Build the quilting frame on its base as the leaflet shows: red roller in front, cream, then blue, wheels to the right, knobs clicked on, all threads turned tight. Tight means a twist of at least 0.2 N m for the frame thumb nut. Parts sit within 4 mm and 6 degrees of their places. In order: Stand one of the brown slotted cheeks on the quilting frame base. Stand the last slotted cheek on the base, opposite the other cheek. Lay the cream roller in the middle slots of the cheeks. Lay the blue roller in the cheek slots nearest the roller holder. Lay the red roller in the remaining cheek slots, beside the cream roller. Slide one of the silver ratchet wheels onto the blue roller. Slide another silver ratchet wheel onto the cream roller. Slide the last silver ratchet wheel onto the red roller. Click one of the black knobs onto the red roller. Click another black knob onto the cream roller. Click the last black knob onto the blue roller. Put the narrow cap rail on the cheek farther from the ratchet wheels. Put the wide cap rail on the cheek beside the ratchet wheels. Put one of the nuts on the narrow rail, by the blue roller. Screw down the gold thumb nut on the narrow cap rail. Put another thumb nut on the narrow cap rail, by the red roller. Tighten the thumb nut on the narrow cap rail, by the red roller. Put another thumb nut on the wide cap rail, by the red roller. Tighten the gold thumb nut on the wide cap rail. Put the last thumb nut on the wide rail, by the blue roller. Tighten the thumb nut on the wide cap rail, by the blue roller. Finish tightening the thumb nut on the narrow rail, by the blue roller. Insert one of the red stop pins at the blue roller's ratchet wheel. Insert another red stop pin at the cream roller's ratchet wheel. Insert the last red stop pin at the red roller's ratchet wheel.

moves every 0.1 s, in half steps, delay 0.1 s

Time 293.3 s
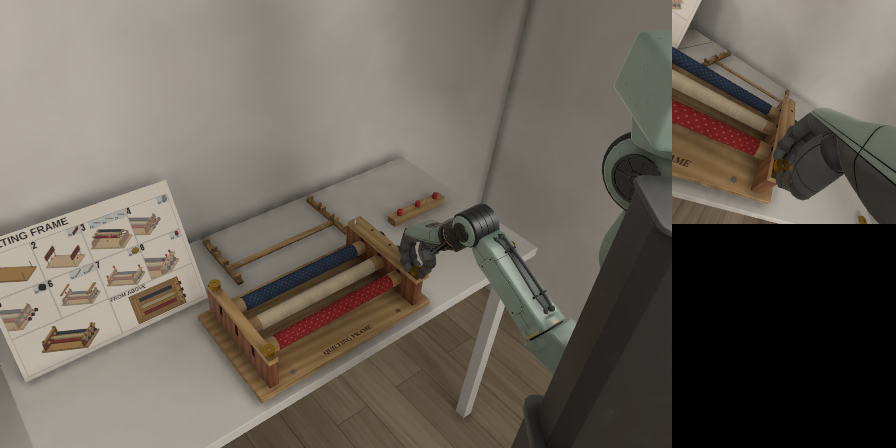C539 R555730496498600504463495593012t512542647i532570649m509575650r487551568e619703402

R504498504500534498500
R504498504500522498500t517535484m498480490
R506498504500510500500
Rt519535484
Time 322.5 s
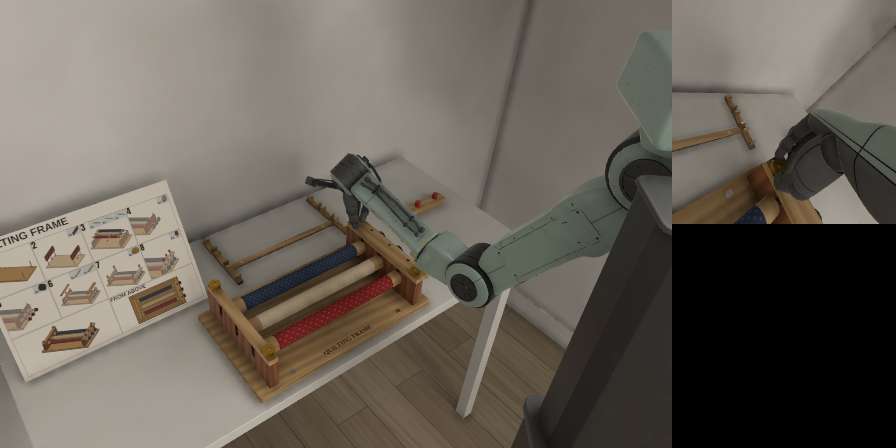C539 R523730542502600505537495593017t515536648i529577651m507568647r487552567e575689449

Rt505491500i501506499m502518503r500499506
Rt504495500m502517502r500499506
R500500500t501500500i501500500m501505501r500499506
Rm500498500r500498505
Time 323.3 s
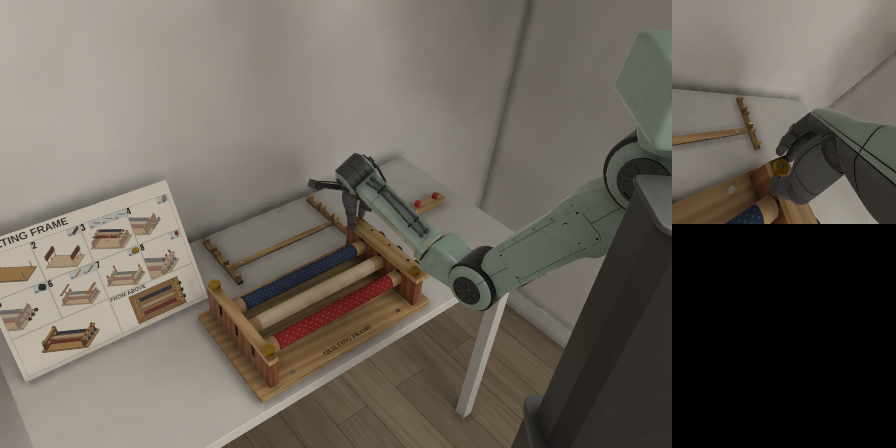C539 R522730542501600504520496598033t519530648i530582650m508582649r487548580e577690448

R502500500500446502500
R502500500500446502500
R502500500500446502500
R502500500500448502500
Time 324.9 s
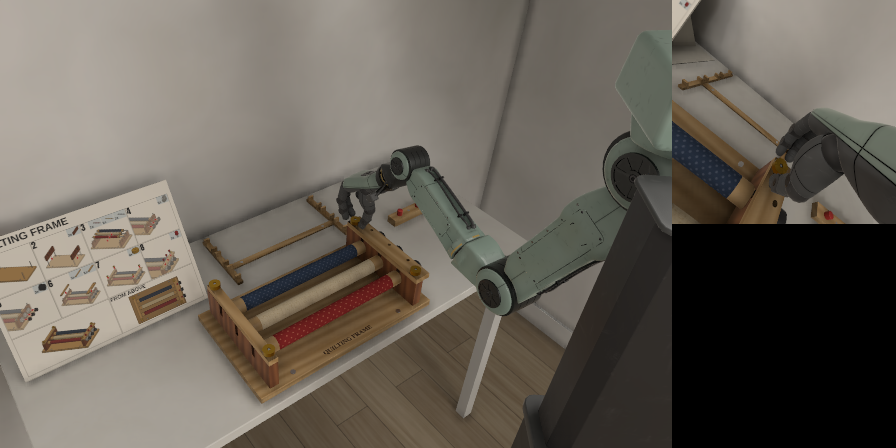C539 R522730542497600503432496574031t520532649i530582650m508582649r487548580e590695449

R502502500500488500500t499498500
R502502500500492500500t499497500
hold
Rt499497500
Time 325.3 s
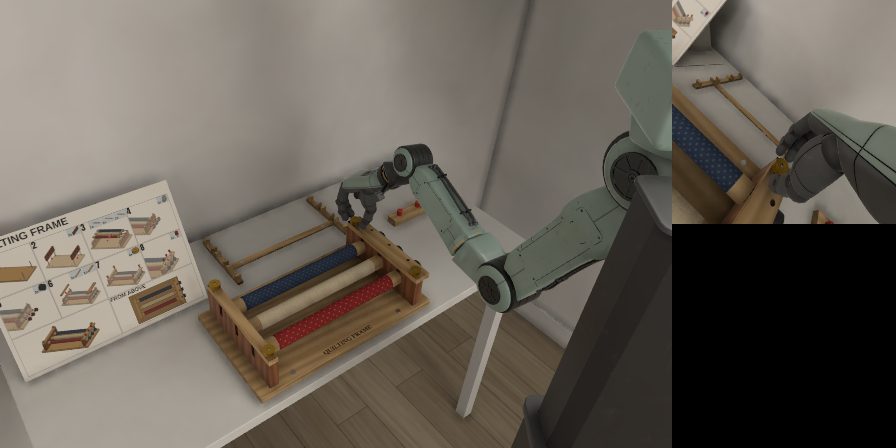C539 R522730541497600503427496568031t520532649i530582650m508582649r487548580e590694450

hold
Rt499500500i500498500m500499500
Rt499504500i500494500m500496500
hold
Rt499504500i500494500m500496500
Rt500504500i500494500m500496501
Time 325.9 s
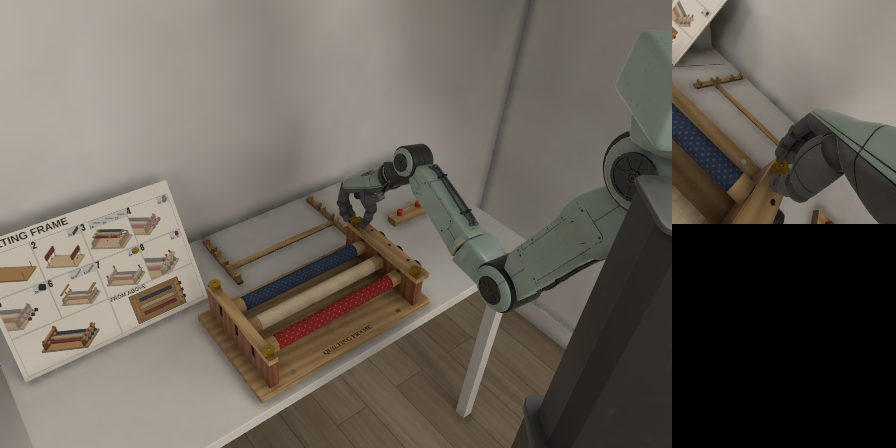C539 R522730541497600503427496568025t520534649i530577650m508578649r487548580e591694450

Rt500504500i500499500m500496501
Rt500505500m500495500
Rt500505500i500501499m500499499
Rt500505500
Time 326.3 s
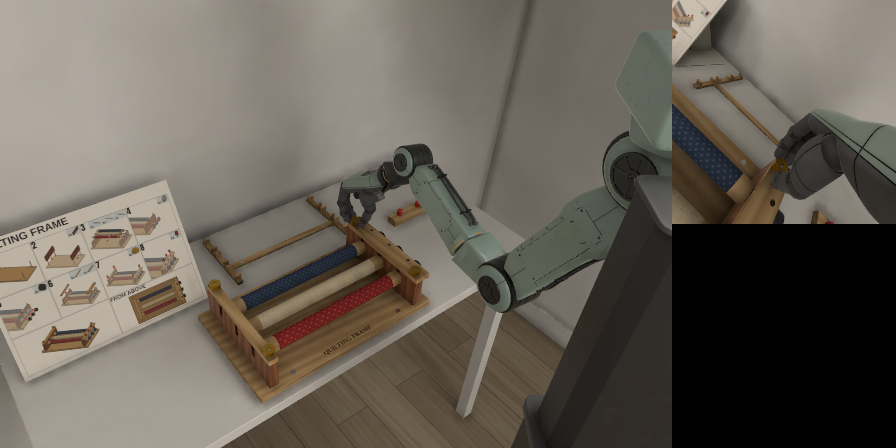C539 R522730541497600503427496568019t520537649i531576650m509575651r487548580e590694450

Rt501508498i500494499m499494498r500500499
Rt502522492i498486496m499486495r500500497
Rt504534485i497480493m499480491r500500496
R500502500500502500500t504535484
R500500500500516500500t504535484i497482493r500500497
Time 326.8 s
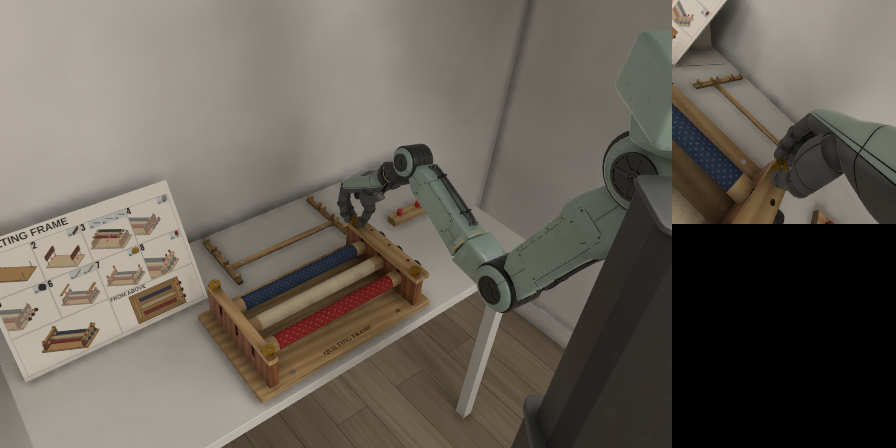C539 R522730541497600503427496568014t520540648i531573650m509573650r487548576e590694450

R500500500502528500500t505536483i497481493m498481491r500500497
R500500500502534500500r500500497
R500500500500536500500r500500497
R500500502500536500500i495483494r500501497
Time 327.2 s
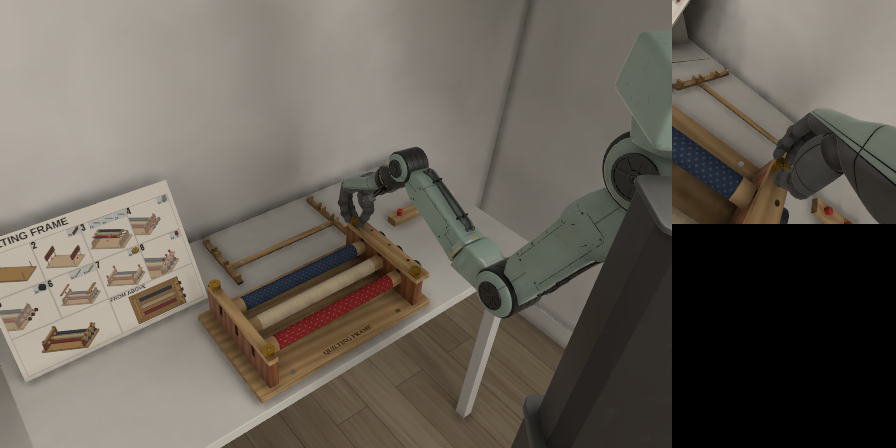C539 R522730541498600504440496580013t517540648i532571649m508574650r487548573e590695447

R502500502500534500500
R502500502500534500500t512537484m499480490r500501497
R504500502500536500500
R504500502500538498500t516537484i497484493m499479490r500501498
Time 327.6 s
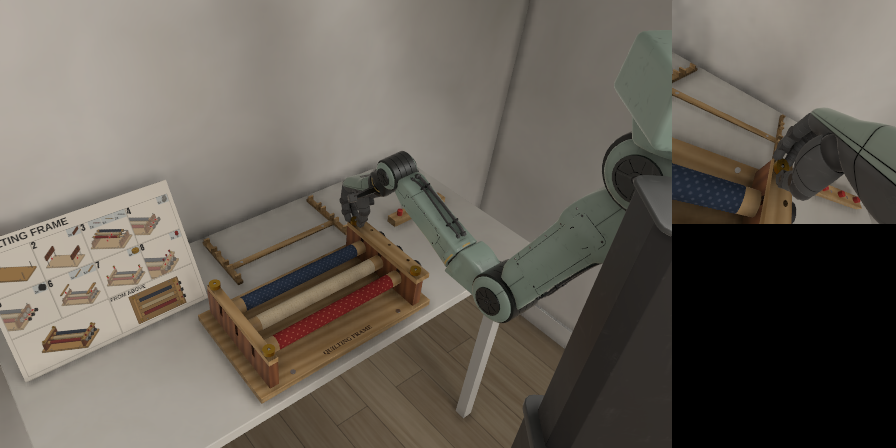C539 R521730541498600504465495593013t511540647i531571650m507575650r487550570e587695445

R502498500500536498500
R498498500500536500500t516536484i496480491m501486493r500502499
R498498500500534500500
R498498500500520498500
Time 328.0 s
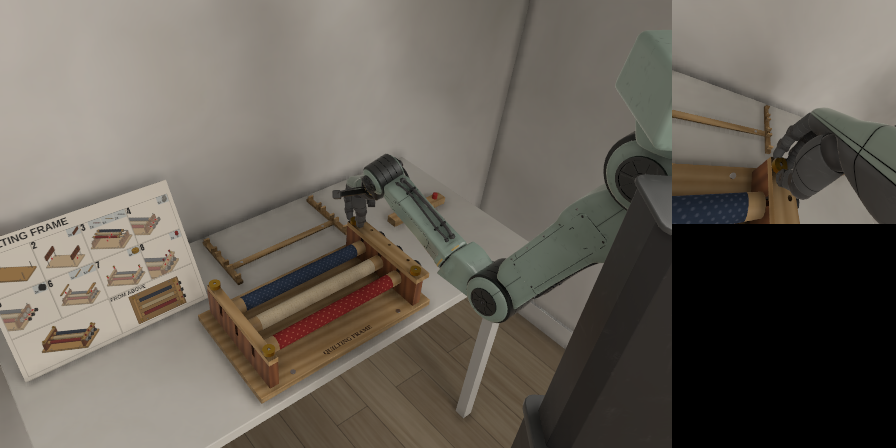C539 R522730541499600504488496599010t512542647i532572650m506569648r487551568e585695445

Rt518536484i495480492m500485493
R500498500500502500500
Rt519536483i495479491
Rt515528490i496484494m500488495
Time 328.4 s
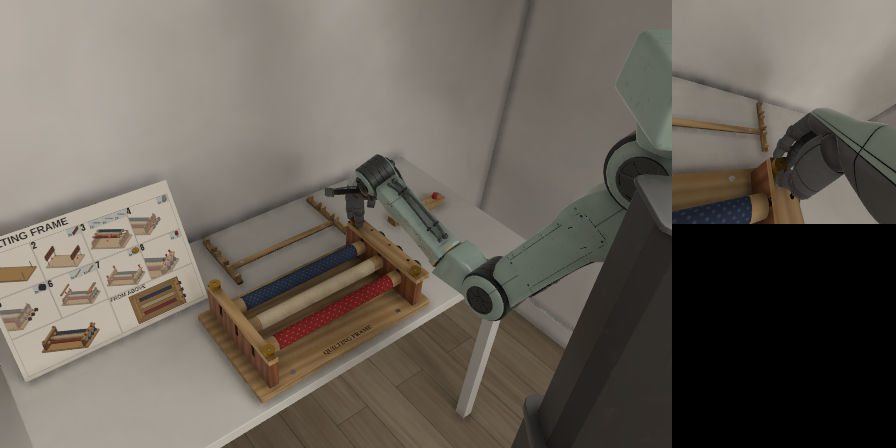C539 R522730541500600504496496600011t512542647i533572650m507571649r487552568e583694445

Rt505510497i498495498m500496498
Rt499500500i499500500m499500500
Rt500499500i499501500m499500500
Rm500501500
R500500500t501500500i500501500
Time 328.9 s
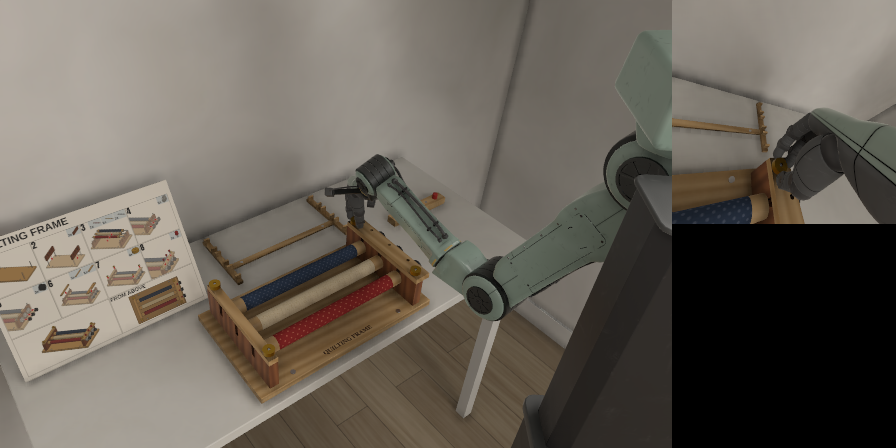C539 R522730541500600504497496600016t511539647i533575650m507573649r487552568e583694445

Rt501498500i500503500m501503500
Rt504493500i499507500m501507500r500499503
Rt507490501i499509500m501511500r500499506
Rt506493501i499506500m500508500r500499506
Rt504497501i499501500m500502501r500499507
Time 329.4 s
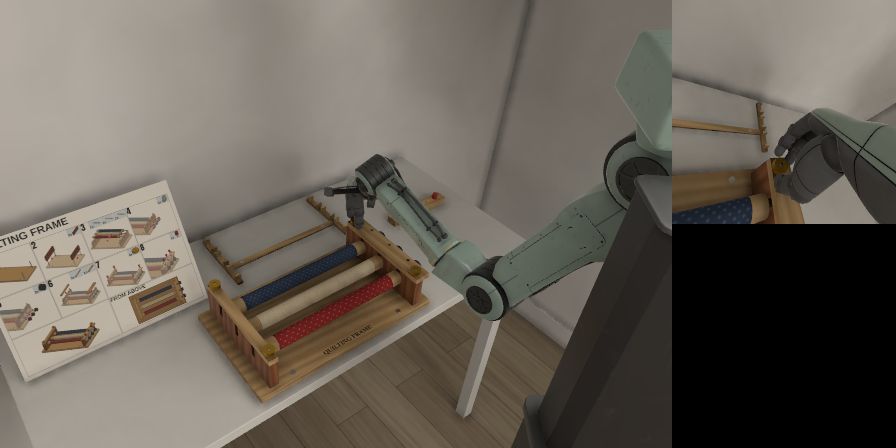C539 R522730541500600504497496600028t515533648i532581650m508579649r487551570e583694445

Rr500499506
R500500500500498500500t501501500r500498505
R500500500500482500500
R500500500500466500500
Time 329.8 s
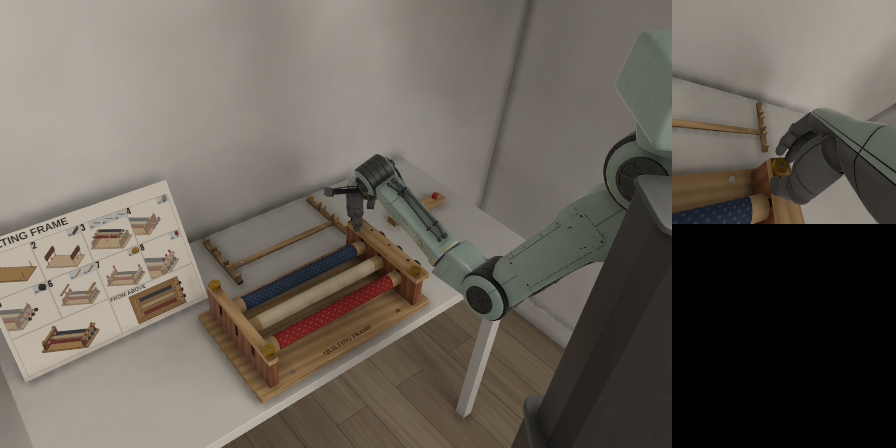C539 R522730541500600504496496600033t518530649i531582650m508582650r487549578e583694445

R500500500500458500500t501500500
R500500500500456500500
R502500500500456500500
R502500500500458502500
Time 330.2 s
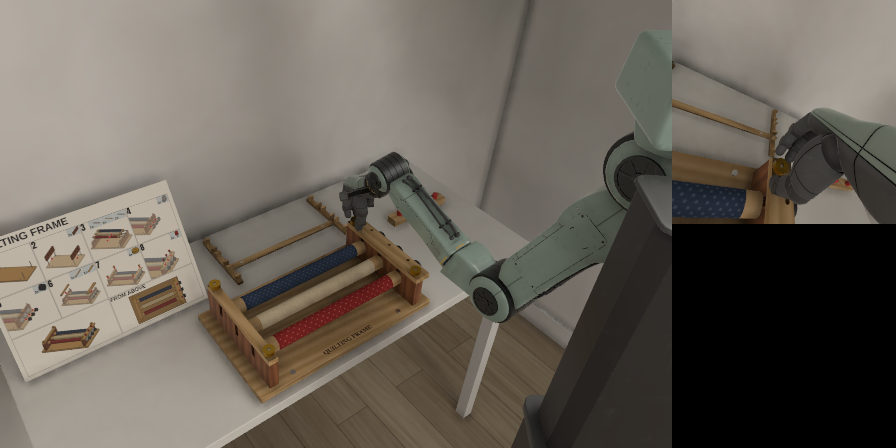C539 R522730541499600504467496594032t520531649i531582650m508582650r487548579e587695445

R502502500500458502500
R502502500500458500500
R502502500498458500500
R502502502498460502500
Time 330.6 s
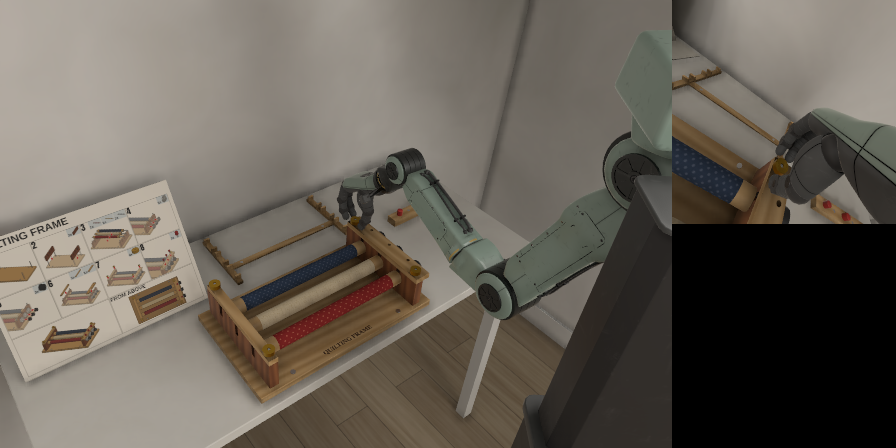C539 R522730541498600504436496576032t520531648i531582650m508582650r487548579e590695449

R500502502500474502500t499499501
hold
Rt498499501
Rt498499500
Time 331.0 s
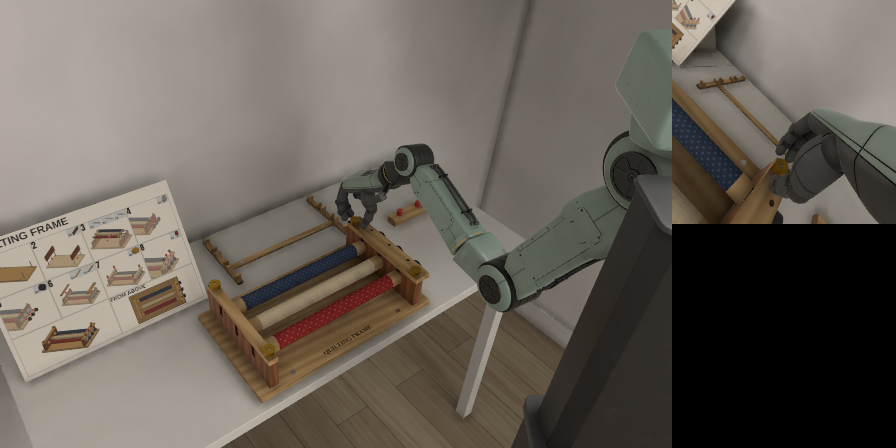C539 R522730541497600503425495565032t520531649i531582650m508582650r487548579e591694450

Rt499503500i500498500m500497500
R502502500t500506500i500495500m500494500
Ri500495500
Rt500506500i500494500m500494500
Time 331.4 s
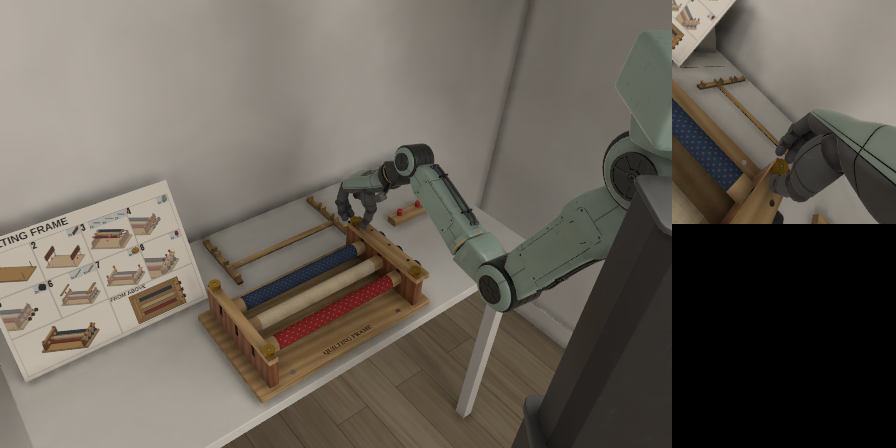C539 R522730541497600503425495566025t520534649i531579650m508578650r487548579e591694450

Rt500506500i500494500m500494500
Rt500506499i500494500m500499499
Rt500503499i500499500m500498499
Rt501517494i498493497m500491496r500500499
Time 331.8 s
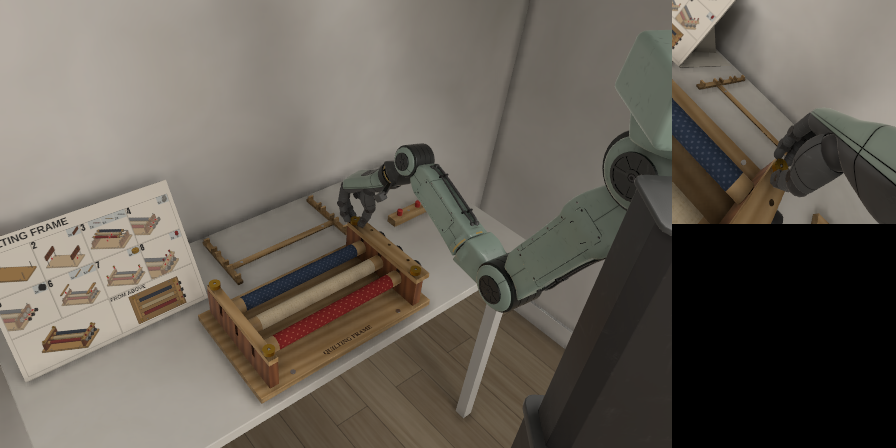C539 R522730541497600503425495566018t520538650i531574651m508575651r487548579e591694450

Rt503530488i497486494m499484493r500500496
Rt504535486i497483494m499482492
R500500500500502500500t504533486m499482492r500500496
R500500500500514500500t505536484i497483493m499481491r500500497
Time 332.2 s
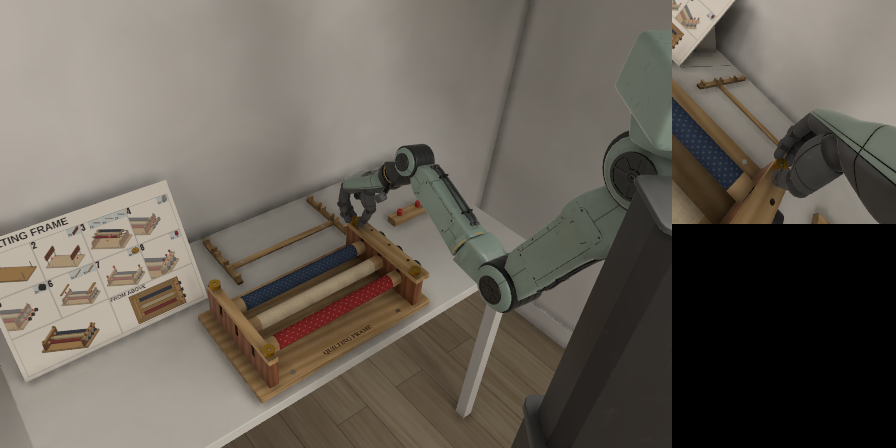C539 R522730541497600503425496566014t519540648i531573650m508574650r487548576e591694450

R500502500500528500500t504530488i497486495m499484493r500500497
R500502500500534500500t505531488r500500497
R500502500500534500500t507534485i497484494m499481491r500501497
R500502502500534500500t509538483i497483493m499479490r500501497
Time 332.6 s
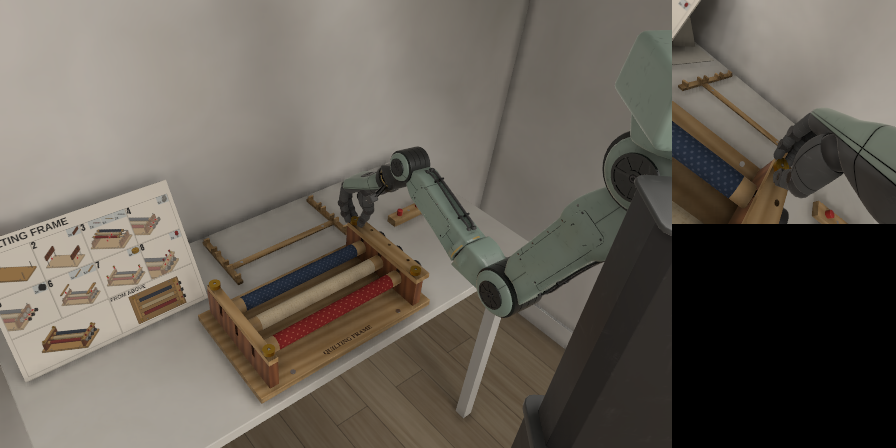C539 R522730541497600503439496579013t516541648i531572649m507575650r487548572e590695447

R502500502500534500500t511538483r500501497
R502500502500536498500
R502500502500536498500t514537483m501478489r500501498
R504500502500536500500
